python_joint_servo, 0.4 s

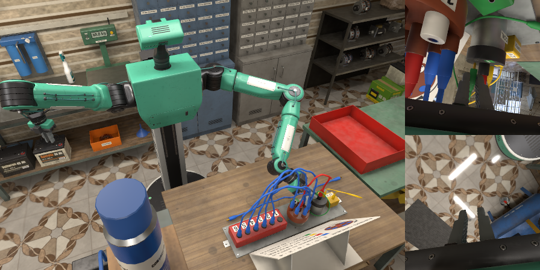R joints 136 45 77 126 75 55 40, -38 -618 240, 1 0 -100, 50 87 0, 17. L joints 77 55 -106 95 16 -76 112, 691 477 130, 62 60 -50, -70 71 -1, 10. Torso joints 701. Base. Camera 1214 -220 1128, -72 25 -65, 35 93 -3
right.servo_j([2.377, 0.782, 1.352, 2.204, 1.312, 0.958, 0.699])
right.gripper.move(0.017)
left.servo_j([1.342, 0.962, -1.850, 1.664, 0.282, -1.326, 1.959])
left.gripper.move(0.010)
torso.move(0.701)
base.move(0.000, 0.000, 0.000)

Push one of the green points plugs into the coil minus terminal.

right.servo_j([2.378, 0.787, 1.362, 2.204, 1.321, 0.948, 0.695])
left.servo_j([1.322, 0.946, -1.861, 1.637, 0.268, -1.310, 1.982])
left.gripper.move(0.000)
torso.move(0.705)
